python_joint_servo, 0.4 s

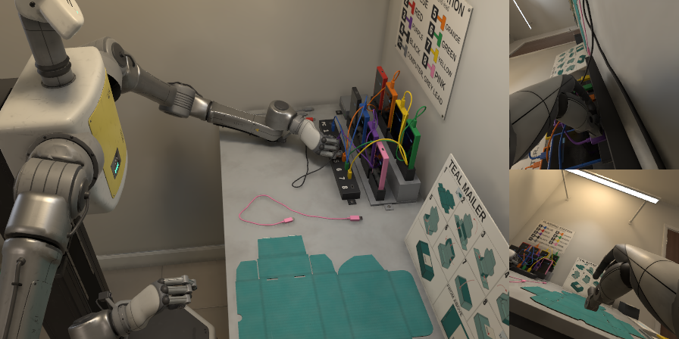R joints -15 69 -69 120 -111 -75 145, 275 -238 100, 84 31 -44, 47 -2 88, 9, tips 17 33 122, 18 68 124, 7 47 81, -11 44 71. L joints 19 40 -30 71 -43 23 12, 735 302 38, 92 1 -38, -5 99 -10, 2, tips 18 -38 122, 19 -64 123, 7 -49 68, -11 -46 60. Torso joints 802. Base. Camera 398 -912 1025, 3 76 -65, 100 -8 -4
right.servo_j([-0.262, 1.197, -1.210, 2.099, -1.943, -1.305, 2.538])
right.gripper.move(0.009)
right.move_thumb(0.017, 0.033, 0.122)
right.move_index(0.018, 0.068, 0.124)
right.move_middle(0.007, 0.047, 0.081)
right.move_ring(-0.011, 0.044, 0.071)
left.servo_j([0.338, 0.707, -0.521, 1.233, -0.744, 0.404, 0.206])
left.gripper.move(0.002)
left.move_thumb(0.018, -0.038, 0.122)
left.move_index(0.019, -0.064, 0.123)
left.move_middle(0.007, -0.049, 0.068)
left.move_ring(-0.011, -0.046, 0.060)
torso.move(0.802)
base.move(0.000, 0.000, 0.000)

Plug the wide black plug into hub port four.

left.servo_j([0.336, 0.708, -0.523, 1.237, -0.745, 0.401, 0.209])
left.move_thumb(0.017, -0.034, 0.122)
left.move_index(0.018, -0.068, 0.123)
left.move_middle(0.007, -0.047, 0.079)
left.move_ring(-0.010, -0.043, 0.070)
